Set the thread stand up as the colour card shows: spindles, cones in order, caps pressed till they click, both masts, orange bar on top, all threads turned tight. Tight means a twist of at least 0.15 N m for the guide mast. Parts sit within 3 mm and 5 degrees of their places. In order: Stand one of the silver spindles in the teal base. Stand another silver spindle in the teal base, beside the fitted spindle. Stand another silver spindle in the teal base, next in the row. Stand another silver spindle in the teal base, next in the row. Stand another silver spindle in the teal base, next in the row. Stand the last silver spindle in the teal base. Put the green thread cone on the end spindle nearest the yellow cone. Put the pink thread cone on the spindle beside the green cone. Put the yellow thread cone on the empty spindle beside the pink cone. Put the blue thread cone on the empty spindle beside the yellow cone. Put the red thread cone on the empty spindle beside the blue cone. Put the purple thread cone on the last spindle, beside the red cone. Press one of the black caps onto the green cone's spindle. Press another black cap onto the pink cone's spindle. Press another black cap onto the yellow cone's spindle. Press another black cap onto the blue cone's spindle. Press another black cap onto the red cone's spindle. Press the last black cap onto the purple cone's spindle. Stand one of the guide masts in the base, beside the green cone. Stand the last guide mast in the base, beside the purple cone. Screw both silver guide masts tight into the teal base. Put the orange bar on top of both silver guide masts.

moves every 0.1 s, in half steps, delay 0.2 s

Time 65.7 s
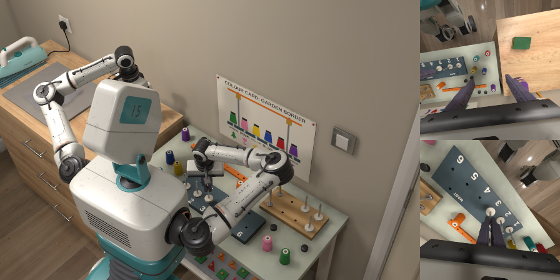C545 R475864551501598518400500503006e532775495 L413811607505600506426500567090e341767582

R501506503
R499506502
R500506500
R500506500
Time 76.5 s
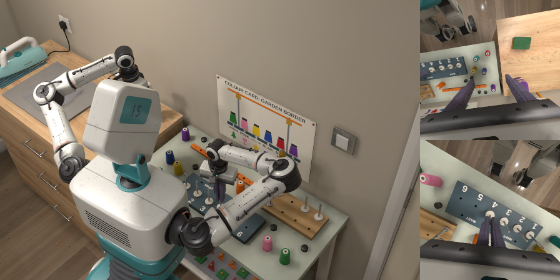C545 R486867540500600500407500537005e536776489 L413811607506600506426500567090e341767582

R500506500
R500508500
R500508500
R500506500
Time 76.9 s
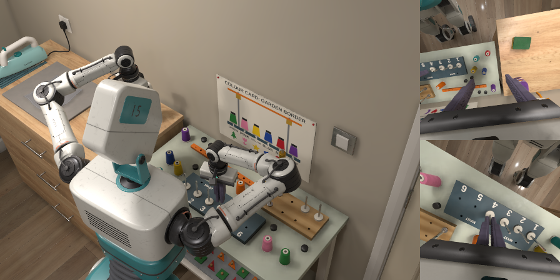C545 R486869540500600500407500537005e536777489 L413811607505600506426500567090e341767582

R500504500
hold
hold
R500502500500500500516
hold
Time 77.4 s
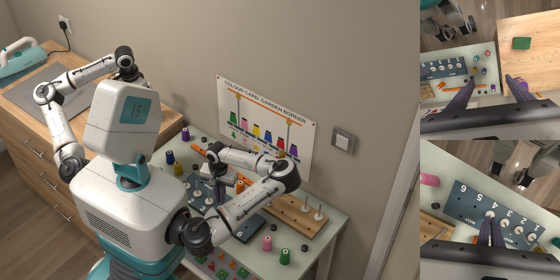C545 R486870540500600500407500537005e536778490 L413811607506600506426500567090e341767582

hold
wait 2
R500502500
R500490500
R500470500e499478493
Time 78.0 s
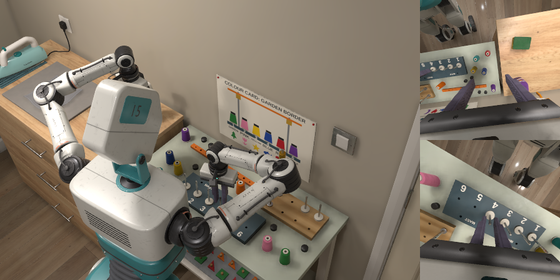C545 R486870540500600500407500537021e536778490 L413811607505600506426500567090e341767582

R503454497
R509446495
R529450486500500500508
R558466470
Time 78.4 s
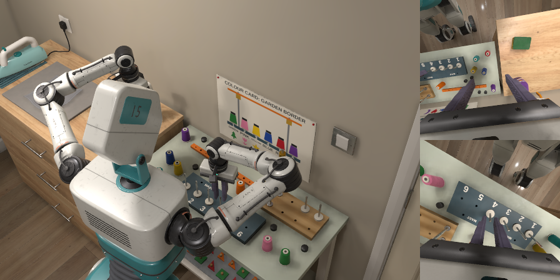C545 R487863539500600500407500537021e536774488 L413811607506600506426500567090e341767582

R578484456
R591494453e534502412
R594500454
R595502457
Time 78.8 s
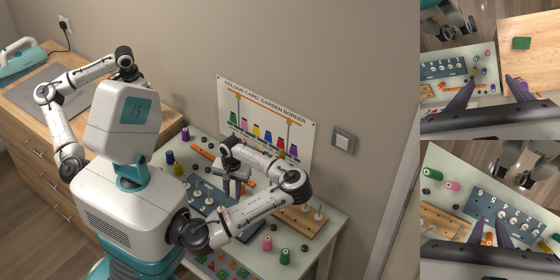C545 R500856532500600500407500537029e542773475 L413811607506600506426500567090e341767582

R599502463
R602500472
R603502480e505510450
R602502488
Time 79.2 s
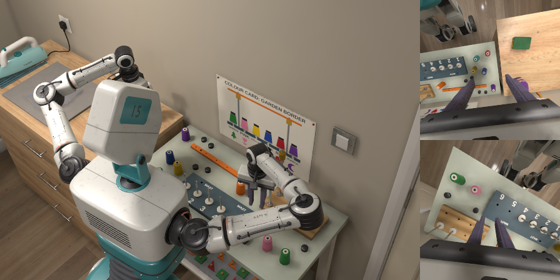C545 R522857523499600500407499537029e548776455 L413811607506600506426500567090e341767582

R604500495
R604502504
R605500513
R603500518
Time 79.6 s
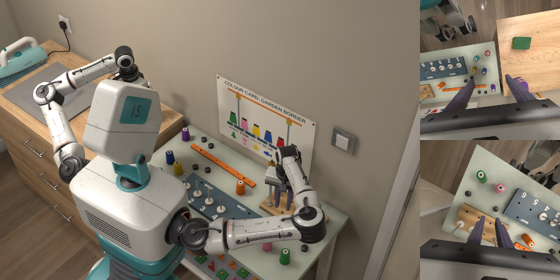C545 R545857521499600500407499537029e548779447 L413811607506600506426500567090e341767582

R601502522e498498536
R598506525
R580512522
R550520514
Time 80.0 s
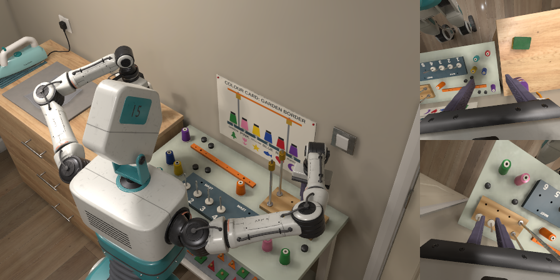C545 R568857524499600500407499537029e549780451 L413811607505600506426500567090e341767582

R527516509
R510508506
hold
hold
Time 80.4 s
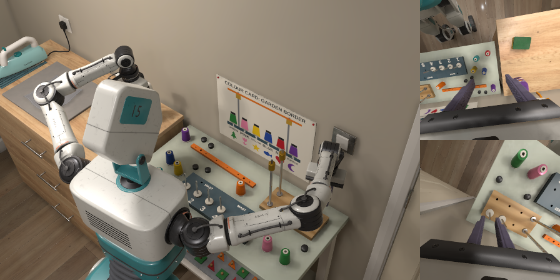C545 R578861527499600500407499537029e548782459 L413811607505600506426500567090e341767582

hold
hold
R500510500
R500524500
R500534500
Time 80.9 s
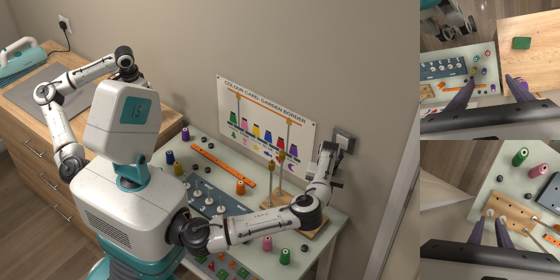C545 R578861527500600500407500537029e548782459 L413811607505600506426500567090e341767582

R499538502
R499530502
R500522500
R500510500
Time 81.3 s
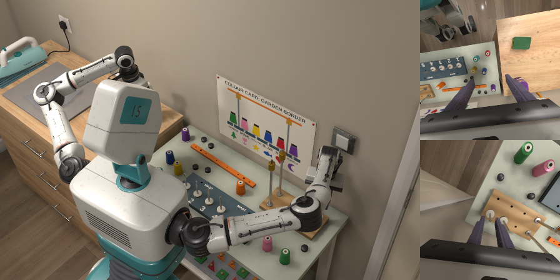C545 R578867527500600500407500537029e549785460 L413811607505600506426500567090e341767582

hold
hold
R500500500500500500470
hold
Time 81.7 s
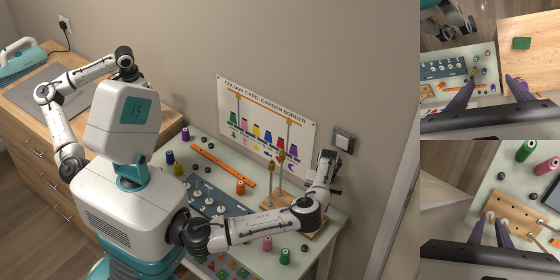C545 R578870527500600500407500537029e549786460 L413811607505600506426500567090e341767582

hold
hold
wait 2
R500492500
R500480500
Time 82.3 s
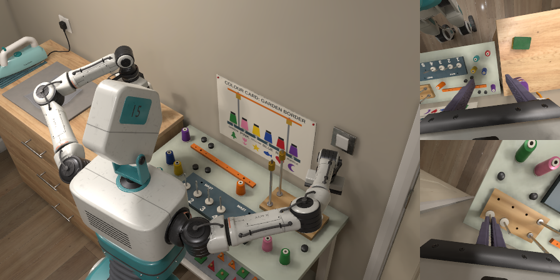C545 R578870527500600500407500537005e549786460 L413811607505600506426500567090e341767582

R494466498
R483456493e499476480
R459458483e501474466
R432470470e501480444
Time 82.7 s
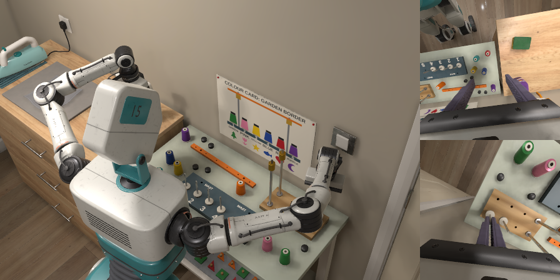C545 R578866527500600500407500537005e549785459 L413811607505600506426500567090e341767582

R413484465e501488444
R405494463e500494448
R401498468
R398500476
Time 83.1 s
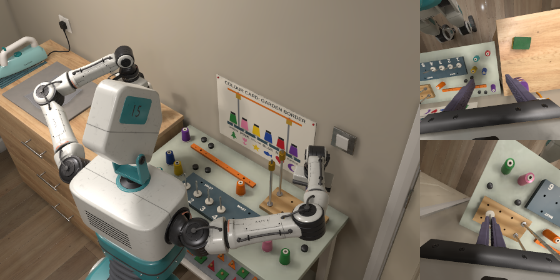C545 R564859522501600501407501537005e549780448 L413811607505600506426500567090e341767582

R398502486
R396500496
R396500507e499486530
R398500517e497482549
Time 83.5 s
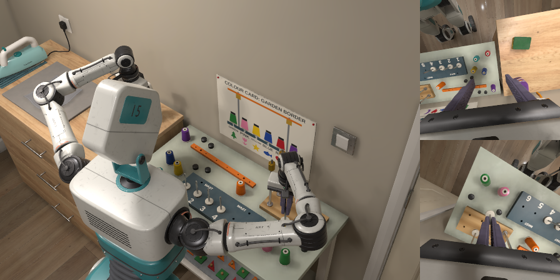C545 R542859516501600500407501537005e549780442 L413811607505600506426500567090e341767582

R401500526e496484563
R402502534e491482576
R406504539e486484583
R412508542e480488585
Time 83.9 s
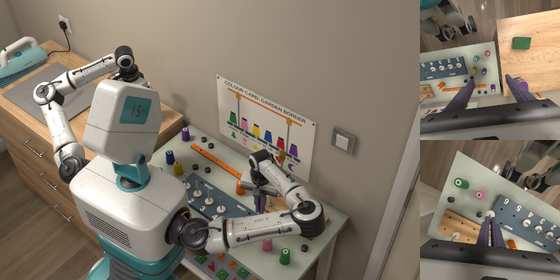C545 R519859520501600500407501537005e548777452 L413811607505600506426500567090e341767582

R429516531
R455524520
R480520511
R494510504
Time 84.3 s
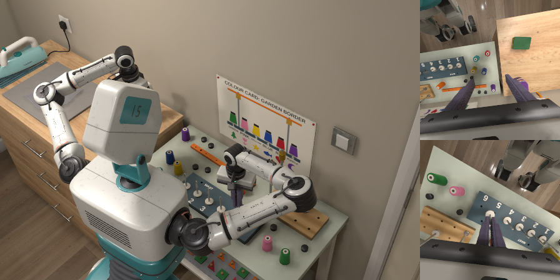C545 R500861528501600499407501537005e544774471 L413811607505600506426500567090e341767582

hold
hold
hold
hold
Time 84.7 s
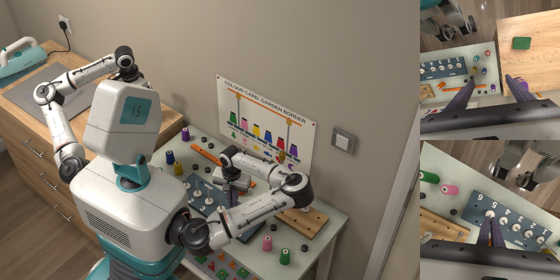C545 R498864529500600500407500537005e543775474 L413811607505600506426500567090e341767582

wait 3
R502502501
R502506501
R501508503
R499506502
R500506500
R500506500
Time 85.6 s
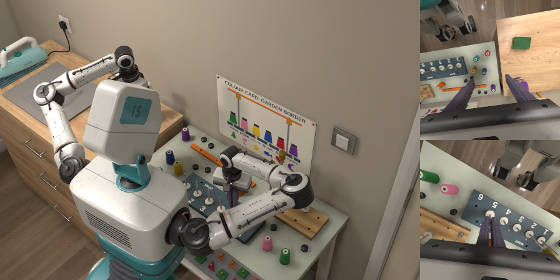C545 R498865530500600500407500537005e544776474 L413811607505600506426500567090e341767582

R500506500
R500506500
R500506500
R500510500
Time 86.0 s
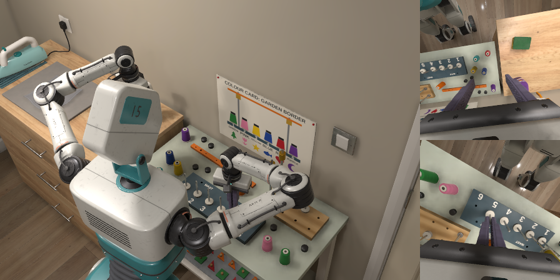C545 R498866530500600500407500537005e544777474 L413811607505600506426500567090e341767582

R500512500
R500510500
R500506500
R500506500
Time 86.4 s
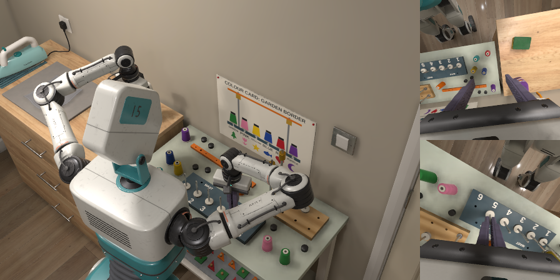C545 R498868530500600500407500537005e544778475 L413811607505600506426500567090e341767582

R500508500
R500506500
hold
hold
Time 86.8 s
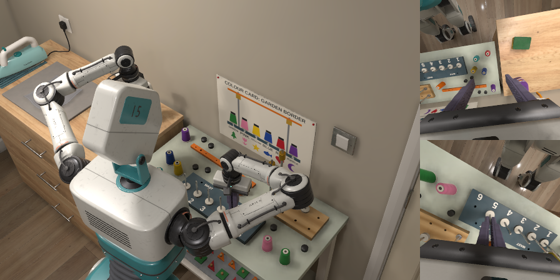C545 R498870530500600500407500537005e544778475 L413811607505600506426500567090e341767582

R500502500500500500516
hold
hold
hold
hold
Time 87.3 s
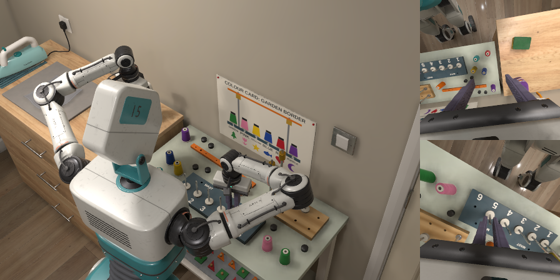C545 R498870530500600500407500537022e544778475 L413811607505600506426500567090e341767582

hold
R500490500
R500470500
R504452500
R510444496
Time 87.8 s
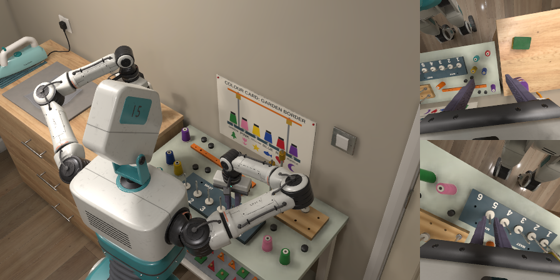C545 R498868530500600500407500537021e544778475 L413811607505600506426500567090e341767582

R531452487500500500508e508478460
R564470476e515488437
R587484471
R600496467
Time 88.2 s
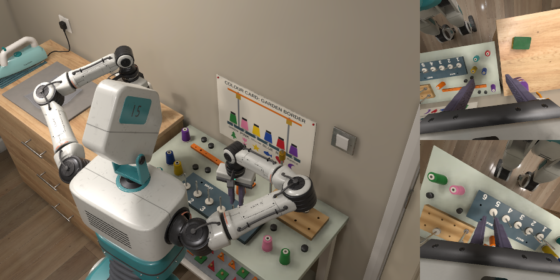C545 R503857528500600501407500537021e545774469 L413811607506600506426500567090e341767582

R603500475
R603502486
R604502499
R605502513e500500496
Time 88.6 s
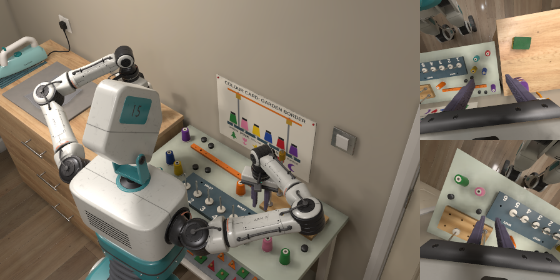C545 R525856522499600501407499537029e548777452 L413811607506600506426500567090e341767582

R603502529
R597500544
R592502550
R586506554
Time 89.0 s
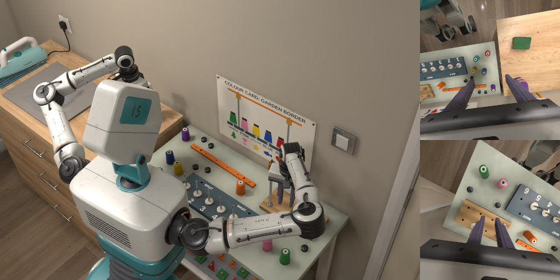C545 R548857525499600500407499537029e548778450 L413811607506600506426500567090e341767582

R569512548
R545520533
R522518520
hold
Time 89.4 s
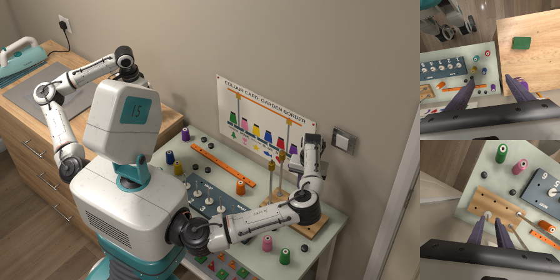C545 R565859535499600500407499537029e548781462 L413811607505600506426500567090e341767582

R501502503
hold
hold
hold
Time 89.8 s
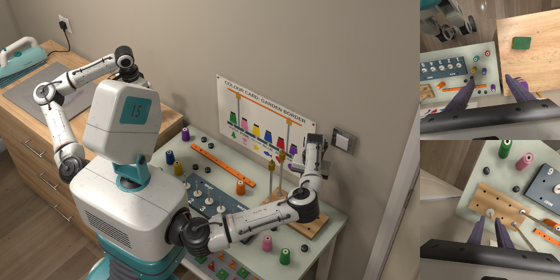C545 R567861537500600500407500537029e547782465 L413811607505600506426500567090e341767582

R500510500
R498524499e499500502
R500534500e500506506
R499536502
R500532500
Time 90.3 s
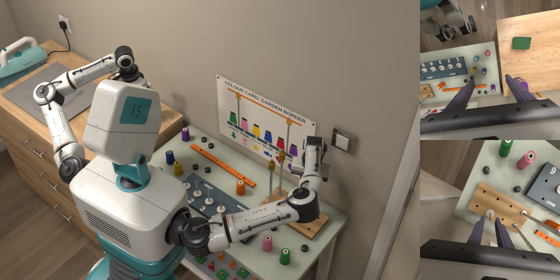C545 R567864537500600500407500537029e547782466 L413811607505600506426500567090e341767582

R500522500
R500510500
hold
hold
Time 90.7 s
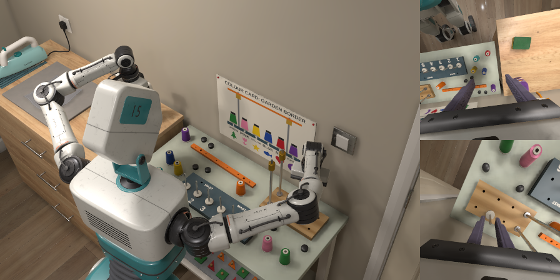C545 R567870537500600500407500537029e547785466 L413811607505600506426500567090e341767582

R500500500500500500470
hold
hold
hold
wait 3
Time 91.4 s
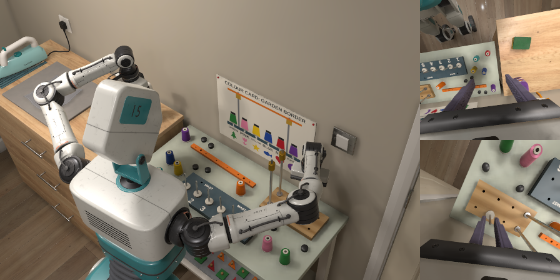C545 R567870537500600500407500537013e547785466 L413811607505600506426500567090e341767582

hold
R500498500
R500486500
R499470497
R491458490
R478452476
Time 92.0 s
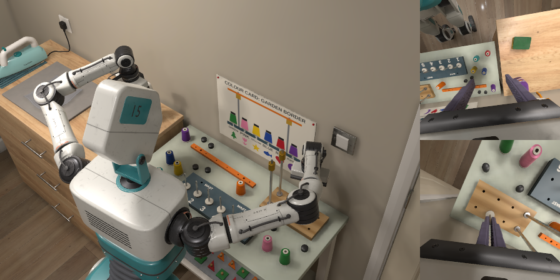C545 R567869537500600500407500537005e547785466 L413811607505600506426500567090e341767582

R455464451
R437480431e507484425
R424492428e503490424
R414498435e500498435
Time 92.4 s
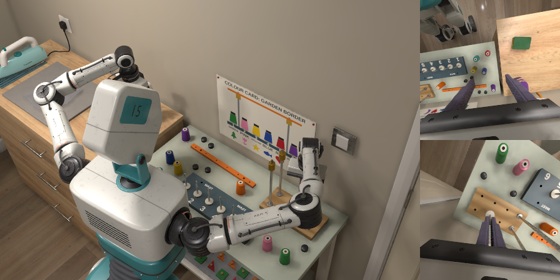C545 R561860531501600501407501537005e548781458 L413811607506600506426500567090e341767582

R405502448
R398502465
R394500485
R392500501
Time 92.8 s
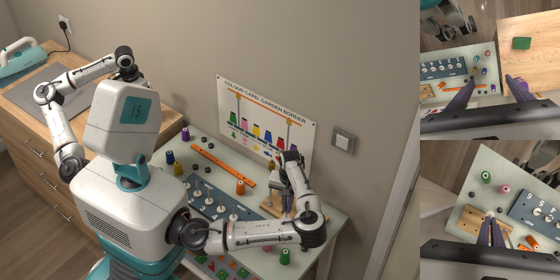C545 R543859517501600501407501537005e549780443 L413811607506600506426500567090e341767582

R393506513e498480553
R404512519
R433520516
R462526508
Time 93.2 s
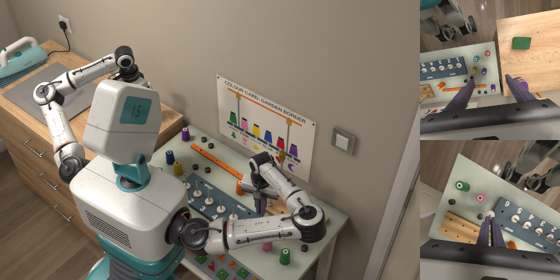C545 R519860517501600500407501537005e548778449 L413811607505600506426500567090e341767582

R484518502
hold
hold
hold
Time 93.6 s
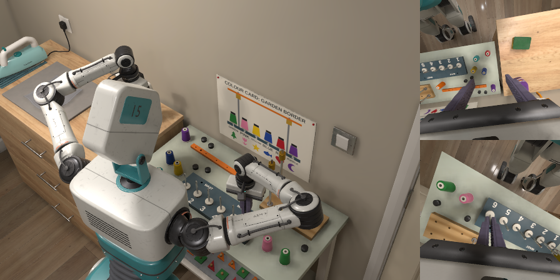C545 R509864519500600500407500537005e548778457 L413811607505600506426500567090e341767582

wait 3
R499502502
R499504502
R500506500
R500506500
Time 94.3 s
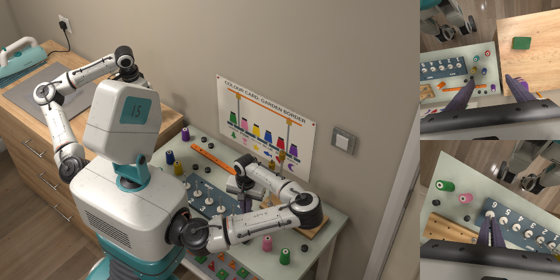C545 R509864519500600500407500537005e548778457 L413811607505600506426500567090e341767582

R500506500
R500506500
R500506500
R500506500
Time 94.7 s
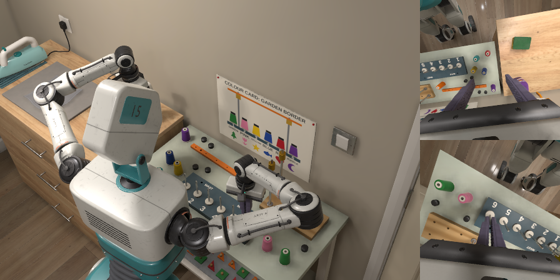C545 R509866519500600500407500537005e548778458 L413811607505600506426500567090e341767582

R500506500
R499506502
R499508502
R500508500
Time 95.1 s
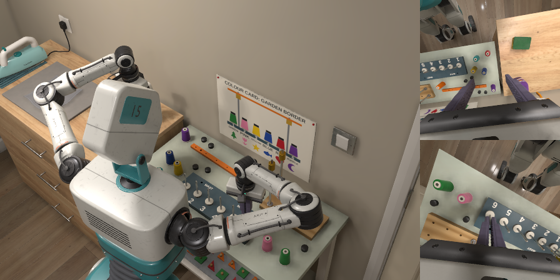C545 R509867519500600500407500537005e548779458 L413811607505600506426500567090e341767582

R500508500
R500508500
R500506500
R500506500
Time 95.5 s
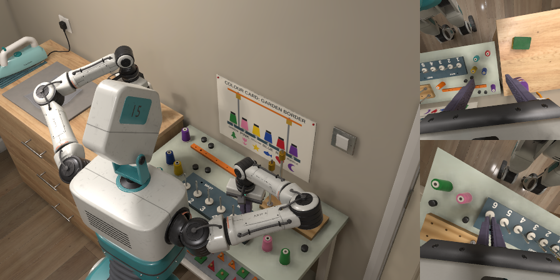C545 R509869519500600500407500537005e548780458 L413811607505600506426500567090e341767582

R500506500
hold
hold
R500500500
hold
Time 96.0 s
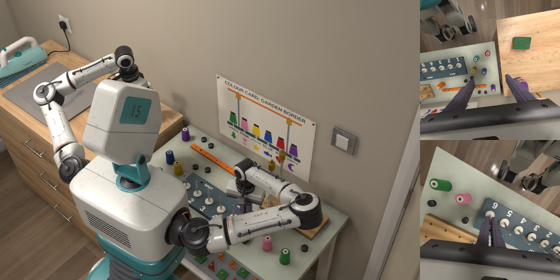C545 R509870519500600500407500537005e548780459 L413811607505600506426500567090e341767582

hold
hold
R500500500500500500516
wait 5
R500494500
R500476500
